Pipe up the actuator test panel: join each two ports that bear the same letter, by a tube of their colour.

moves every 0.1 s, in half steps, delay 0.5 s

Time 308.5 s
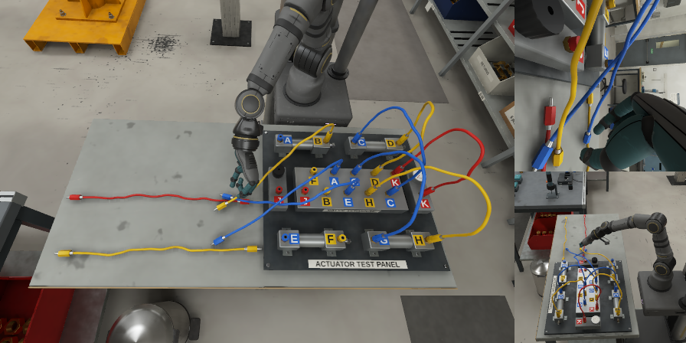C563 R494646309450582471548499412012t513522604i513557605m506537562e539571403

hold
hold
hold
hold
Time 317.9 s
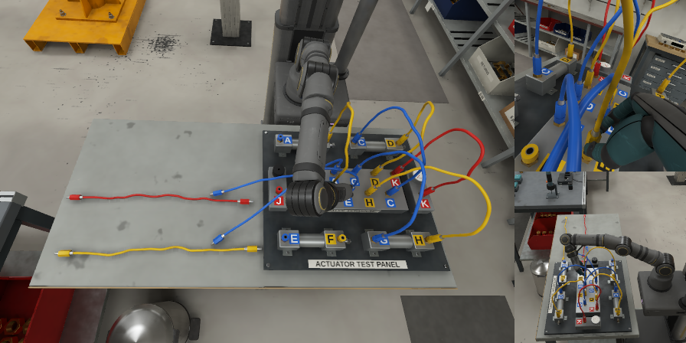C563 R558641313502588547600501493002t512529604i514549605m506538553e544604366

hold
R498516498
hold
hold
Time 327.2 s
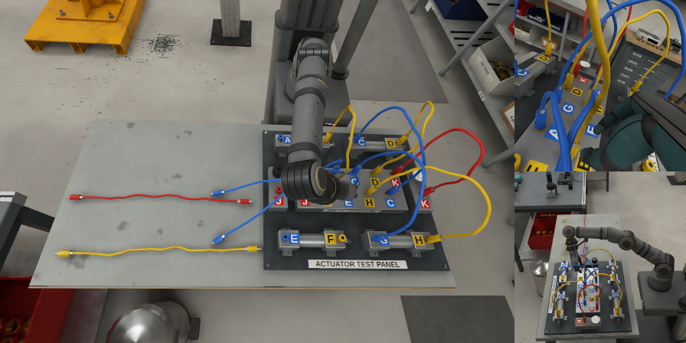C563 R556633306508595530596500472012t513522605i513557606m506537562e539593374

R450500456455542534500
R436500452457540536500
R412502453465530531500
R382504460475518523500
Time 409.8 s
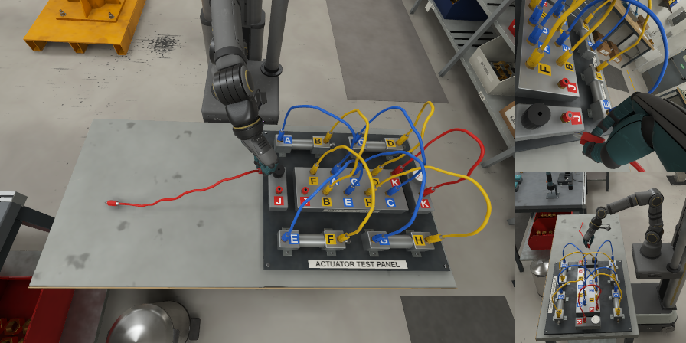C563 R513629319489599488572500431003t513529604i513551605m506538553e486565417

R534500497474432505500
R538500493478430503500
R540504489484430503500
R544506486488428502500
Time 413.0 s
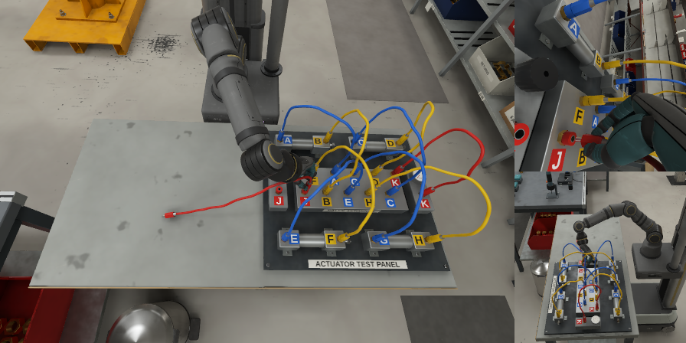C563 R542639314538587468563500578003t512528604i513550605m506537553e483584379

hold
hold
hold
R500502502500500502500
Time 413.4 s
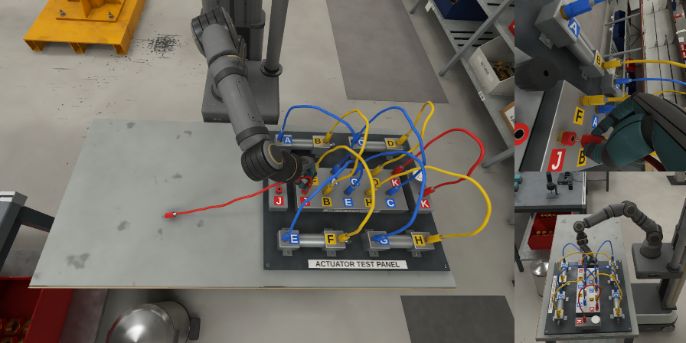C563 R542639314538587468563500578003t512528604i513550605m506537553e483584379

R500504502500500504500
R500506502
R498506500
R498510500
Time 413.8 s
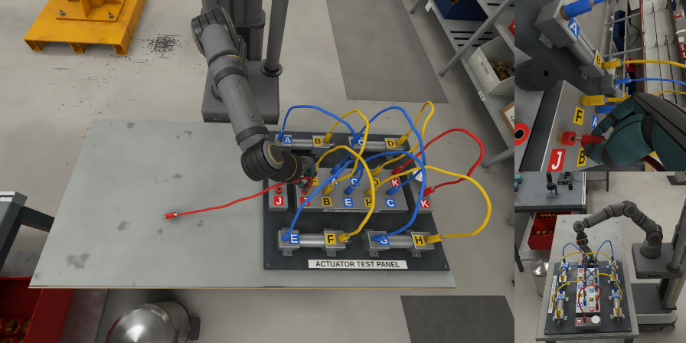C563 R542639314538587468563500578003t512528604i513550605m506537553e483584379

R498512500t502513496i502489496
hold
hold
Rt504516495i502486495
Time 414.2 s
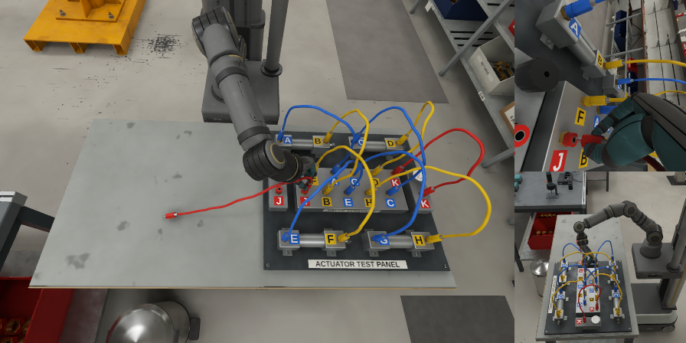C563 R542640314537587468563501578003t512528604i513550605m506537553e483584379

Rt504518493i502484494
Rt505521491i504481492
R500504500t505525489i504478490
R500506498t505526488i505475488
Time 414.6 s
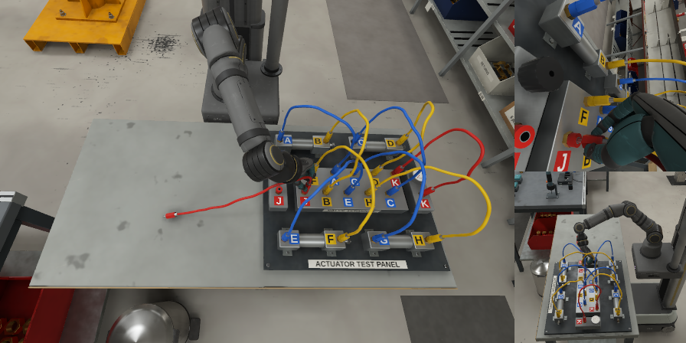C563 R542641314537587468563501578003t511528604i513550605m506537553e483585378

R498510498
R498514496t506526488
R496518496
R498516496500500502500
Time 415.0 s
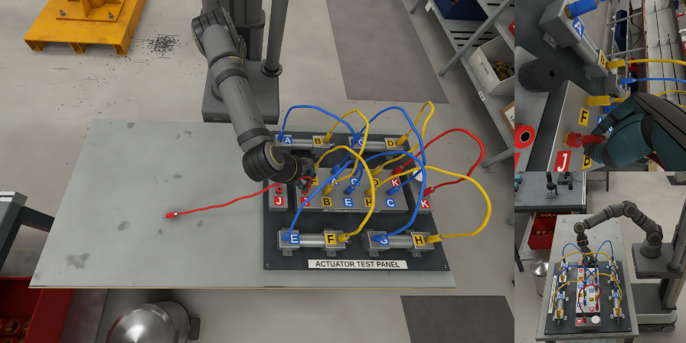C563 R542641314537587468563502578002t511529604i513550605m506537553e483585378

R498512496
hold
hold
hold
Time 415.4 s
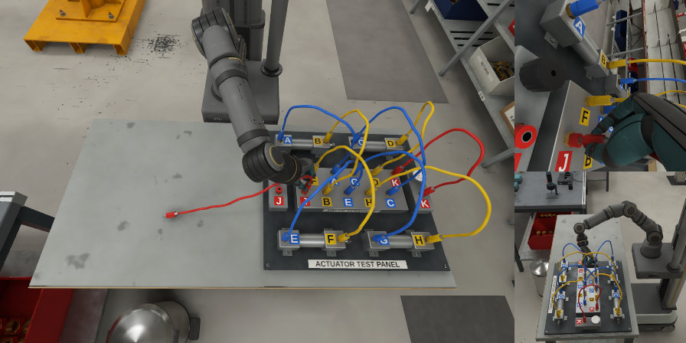C563 R542642314537587468563501578001t511530604i513550605m506537553e483585378

R498514496
Rt506520492i504481492
R498508496t502507498i501493498
R500500498500500500500t500499500i500501500
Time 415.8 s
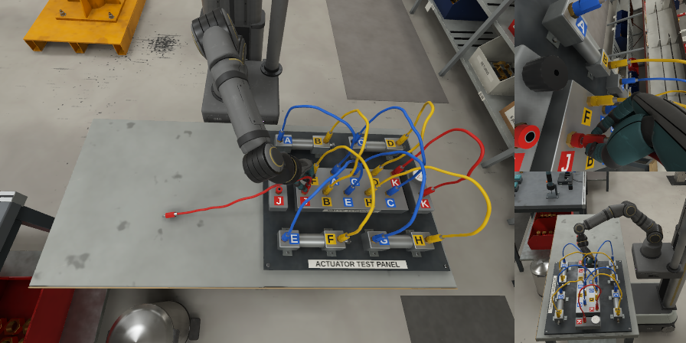C563 R542642314537587468563502578001t510530604i513550605m506537553e483585378

R498492500496500494500i500501500
R498486502492500488500t501498500i500501500
R494478506487500480500t500498500i500502500
R492476506487500478500t500497500i500503500
R496478504489500484500i500501500
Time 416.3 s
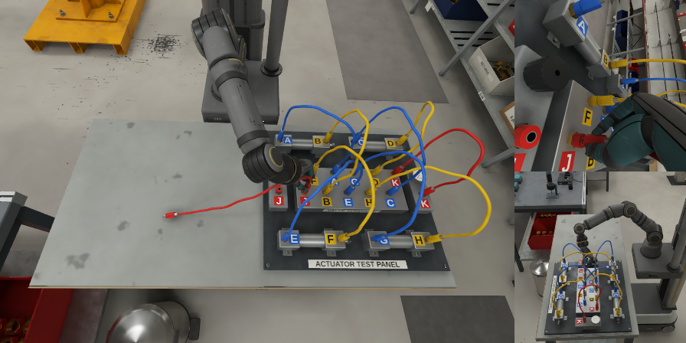C563 R542643314537587468563502578003t510529604i513552605m506537553e483585378

R500484500
R504490498t501499500m500499503
R502496498500498498500t502499500i500501500m500499506
Rm500499504
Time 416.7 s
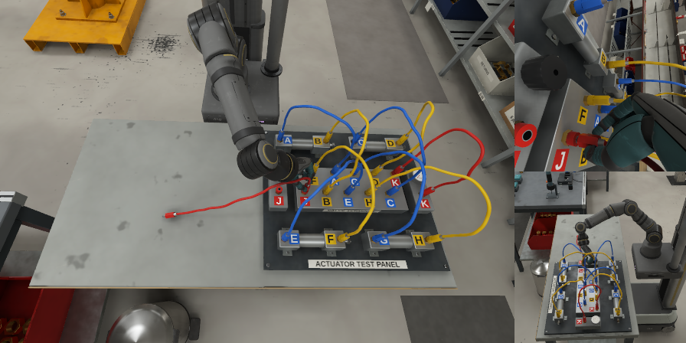C563 R541639314545581463563501577007t510526604i513554605m506537553e480582381

Rm500500502
Rm500500502
hold
R498498498
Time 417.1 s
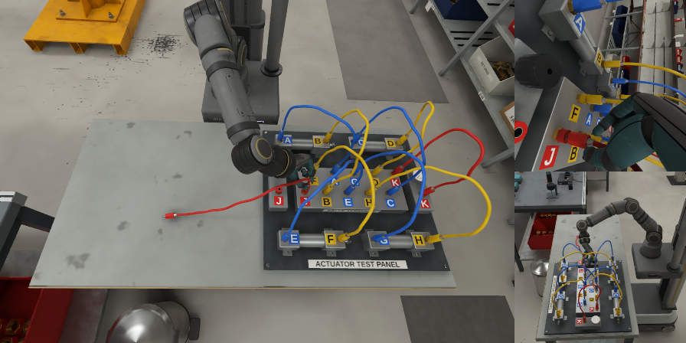C563 R542637314548579461563500578009t511524604i513554605m506536556e479582382

R498496496m500500502
R498496494t501501501i500497500m500500503
Rt501504501i500495500
R500498498i500495500
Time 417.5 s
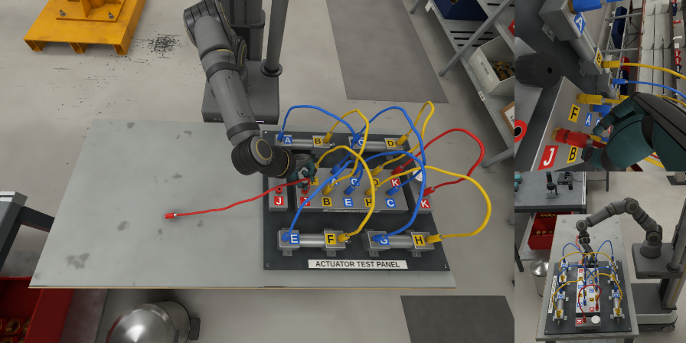C563 R542637314548579461563500578009t512524604i513555605m506536559e479582382

Rt500506500i500495500
Rt500506500i501495500
Rt500506500i501494500
Ri501494500
Rt501507498i501494498
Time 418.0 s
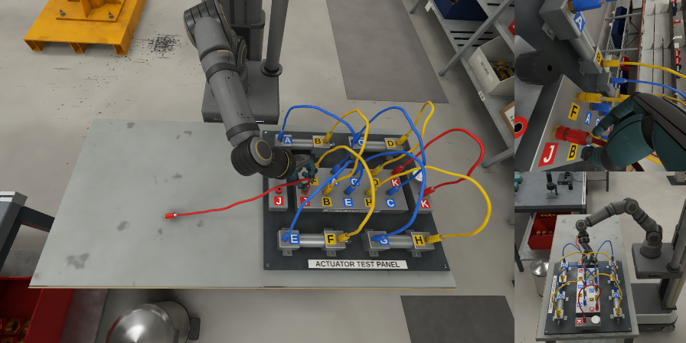C563 R542637313548579461563500578006t513526605i513552605m506536562e479582381

Rt501516494i502485494m500500498
Rt502524490i504477490m500500497
Rt503525489i505475488
R498504500t503525489m500500497
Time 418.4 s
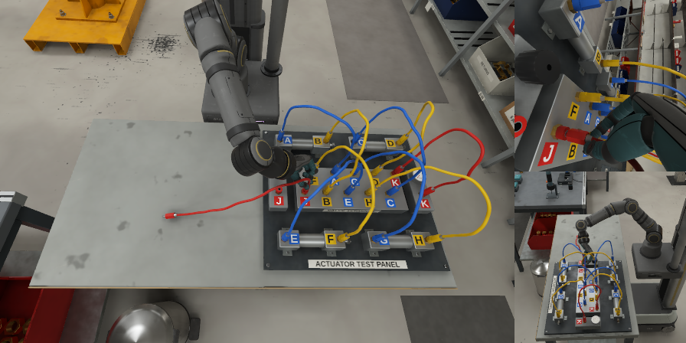C563 R542637313548579461563500578000t513530605i514548606m506536562e479582381

R500508498i505476488m500500497
R500512498t503526488i505475487
R500516498t503527488m500500497
R500518498
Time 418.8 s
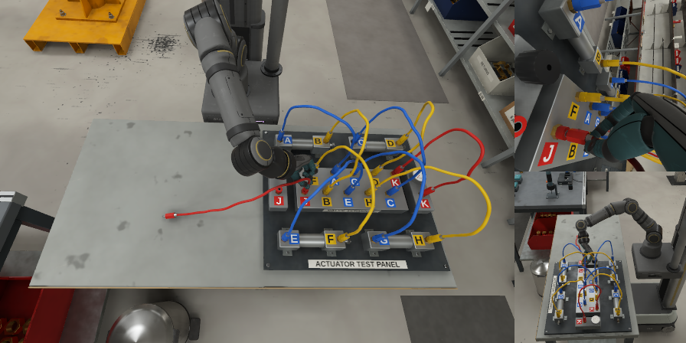C563 R542637313548579461563500578000t513532605i514546606m506536560e479582381

R500520496t504526488m500500498
hold
Rm500501498
hold
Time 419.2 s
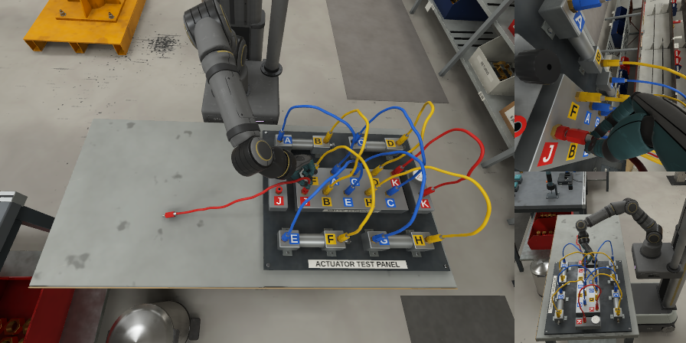C563 R542637313549578461563500578000t512533605i514545606m506536557e479582381

hold
hold
hold
R496510494
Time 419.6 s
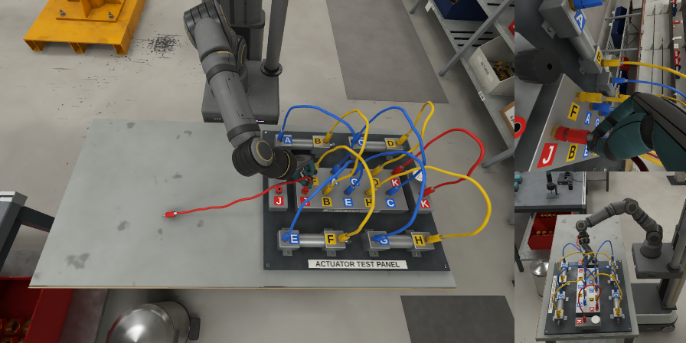C563 R543638313549578461562500578000t510535604i514545606m506536554e479583381

R496504496t505518492i504480491m500500501
R492504502t503504498i501495497m500499504
R490506508t503491500i500508499m500499508
R492504506t503488501i499511500
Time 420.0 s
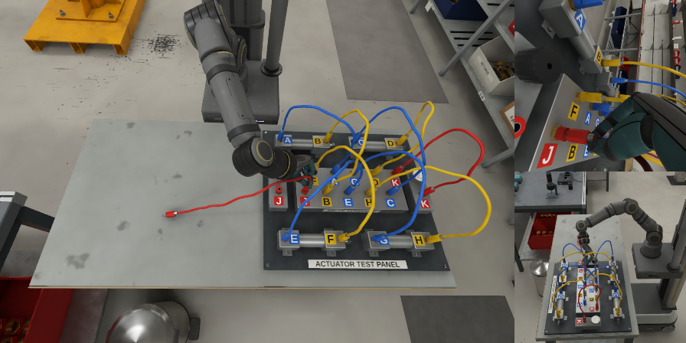C563 R543638313549578461562500578000t510535604i514545606m506537553e479583381

R496498502t503487501i499511500m499500506
Rt502491500
Rt501498500i500502500
Rt500501500i500499500
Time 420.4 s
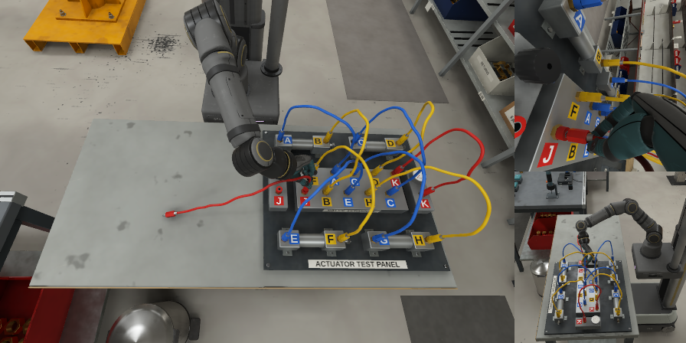C563 R542637314549578461563500578000t510534604i514546605m506537555e479582381

hold
hold
R498496496
R498494494t500504500i500498500
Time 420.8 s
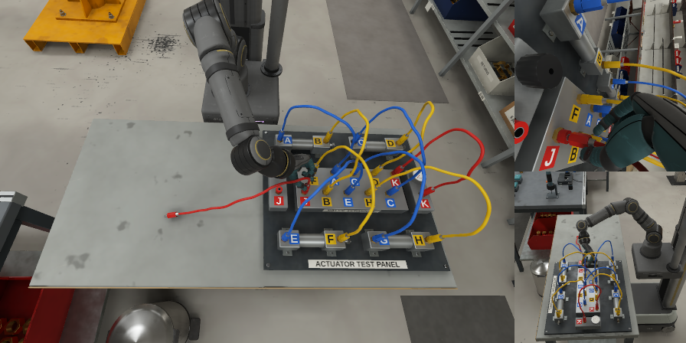C563 R542637314548579462563500578013t513521605i513557605m505536562e479582382

Rt500506500i500496500
hold
Rt499505500i500496500
Rt499505500i500496500
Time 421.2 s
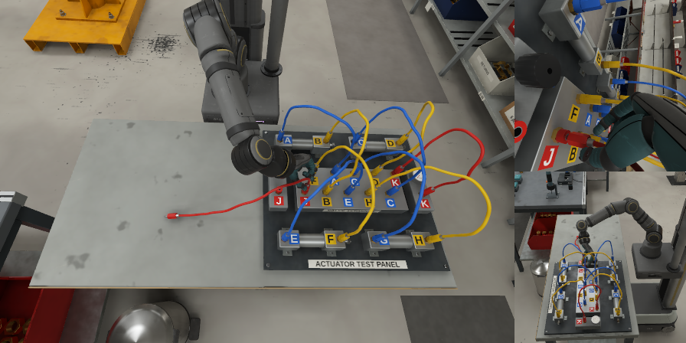C563 R542637314548579461563500578011t513522605i513556605m505536562e479582382

Rt499505500i500496500
Rt500504500i500495500
Rt500500499i500495500
Rt501507498i501495499
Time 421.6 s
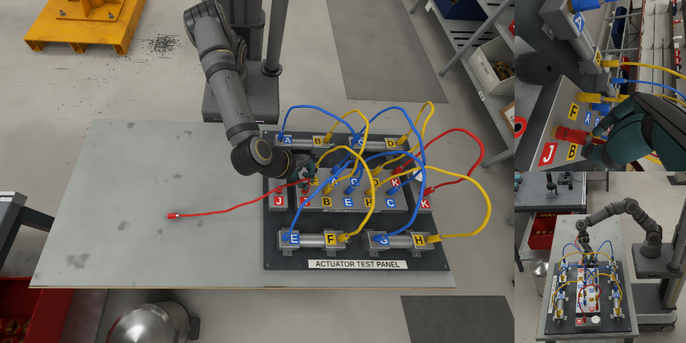C563 R542637313548579461563500578004t513528605i513552605m505536562e479582381

Rt501516495i502487495m500500498
Rt503524491i504481491m501500497
Rt503525489i504479489
Ri504478489m500500497
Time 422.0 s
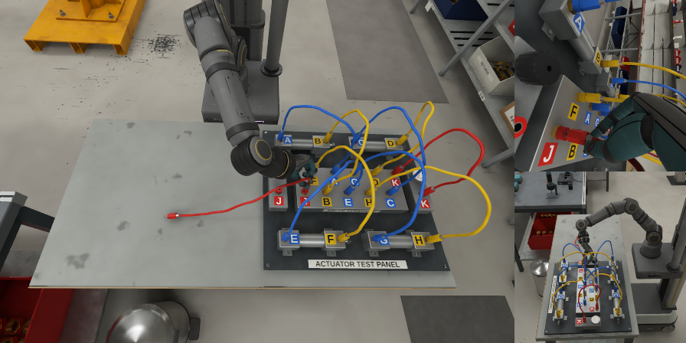C563 R542637313548579461563500578000t512531605i513549606m505536563e479582381

R500504500t503524489
R500508500t503524489i504477489m500500497
R500512498t503525488i504476488
R500516498m500500497
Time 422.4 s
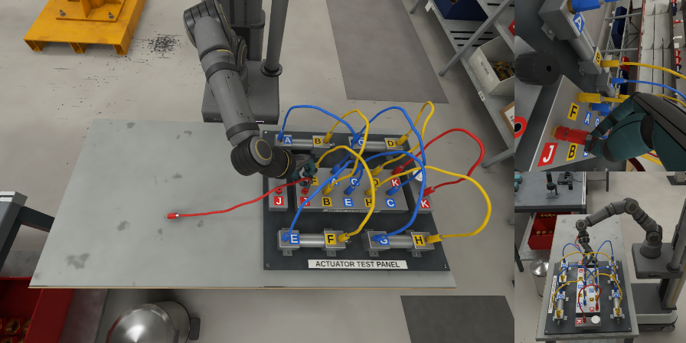C563 R542637313548579461563500578000t512533605i513547606m505537560e479582381

R500518496
R500520496m500500498
hold
Rm500500498
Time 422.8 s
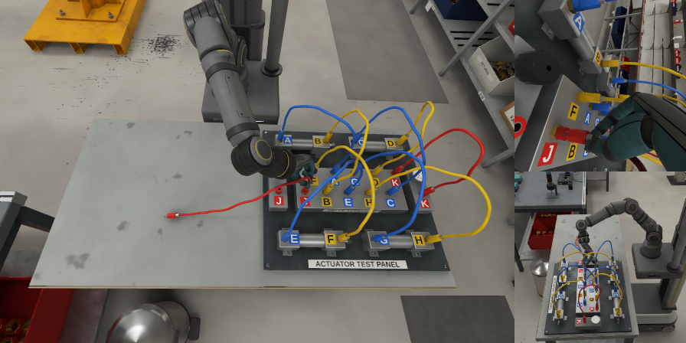C563 R542637313548578461563500578000t512534605i514547606m505537557e479582381

hold
R498516494
hold
hold
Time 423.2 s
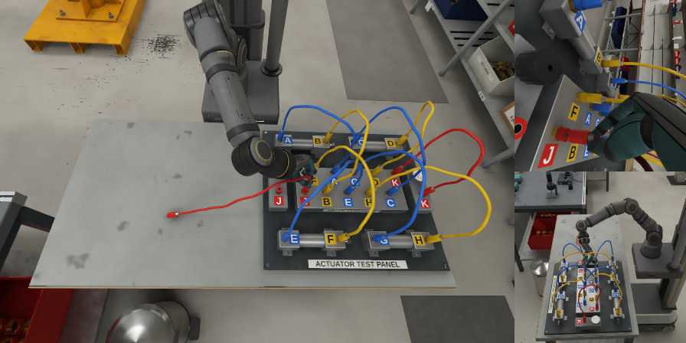C563 R542638314549578461562500578000t510535604i513547605m505537555e479582381

hold
hold
hold
R496520492
